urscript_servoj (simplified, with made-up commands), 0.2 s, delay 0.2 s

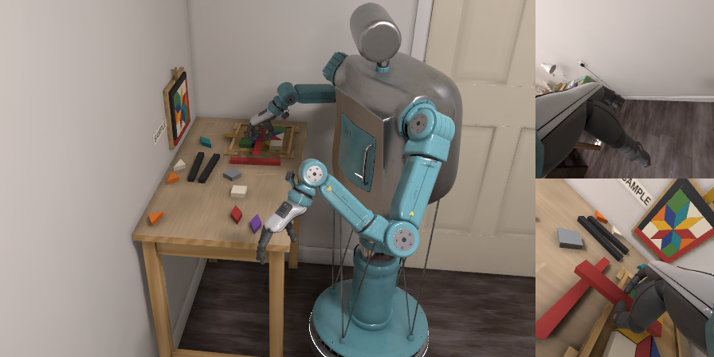R joints -44 30 44 135 36 -64 29, 259 -485 58, 2 3 -100, 87 -50 0, 9, tips 18 30 107, 18 64 107, 6 44 63. L joints 37 26 -23 119 13 -107 44, 507 242 149, 0 0 -100, -95 -30 0, 96, tips 15 12 123, 21 -106 124, 4 -106 125. Torso joints 306. Base. Camera 966 1262 1052, -33 -78 -53, -92 39 0
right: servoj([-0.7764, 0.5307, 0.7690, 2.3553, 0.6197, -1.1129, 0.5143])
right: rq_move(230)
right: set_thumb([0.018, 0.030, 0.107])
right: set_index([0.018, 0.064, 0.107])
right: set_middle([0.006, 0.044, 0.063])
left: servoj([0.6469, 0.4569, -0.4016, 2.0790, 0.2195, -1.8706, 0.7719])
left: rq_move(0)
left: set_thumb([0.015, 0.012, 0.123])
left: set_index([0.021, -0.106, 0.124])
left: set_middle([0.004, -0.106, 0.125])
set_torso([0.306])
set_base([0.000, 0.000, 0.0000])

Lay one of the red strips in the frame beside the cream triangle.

right: servoj([-0.9492, 0.1975, 1.0344, 2.2877, 0.9656, -0.9566, -0.0031])
right: rq_move(255)
right: set_thumb([0.019, 0.042, 0.101])
right: set_index([0.020, 0.053, 0.102])
left: servoj([0.6468, 0.4559, -0.4051, 2.0763, 0.2161, -1.8692, 0.7724])
